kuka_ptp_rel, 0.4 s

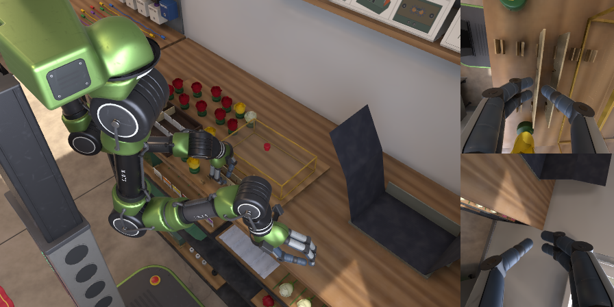R joints 58 -17 138 0 -110 0, 281 -537 247, 42 -67 -61, 33 -51 79, 13, tips 0 -15 146, 12 14 146, -12 14 147. L joints -48 1 91 -36 -63 -124, 432 -66 47, 9 0 -100, 100 1 9, 12, tips 0 15 145, 12 -15 147, -12 -14 146. Torso joints 780. Base. Camera -203 -835 1164, 46 53 -71, 74 -68 -3

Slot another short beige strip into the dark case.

R: GRIP(12.2)
L: PTP_REL {A1 -0.03, A2 0.04, A3 -0.08, A4 -0.02, A5 0.01, A6 0.05}
L: GRIP(5.8)
L: SET_thumb({thumb_x 0.0, thumb_y -3.6, thumb_z 0.2})
L: SET_index({index_x 0.0, index_y 6.0, index_z 0.5})
L: SET_middle({middle_x 0.0, middle_y 5.6, middle_z -0.1})
